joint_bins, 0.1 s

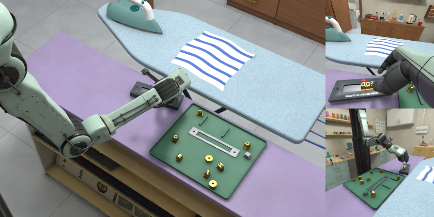R joints -3 13 87 35 -63 -8, 650 179 105, -6 49 -87, 97 24 7, 15, tips 20 32 149, 20 81 150, 8 52 89, -13 49 79. Torso joints 762. Camera 43 -875 1408, 31 57 -76, 87 -49 -1

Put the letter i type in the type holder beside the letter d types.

130 124 132 125 136 139 32 128 128 128 128 128 128 128 128 128 128 128 128 128
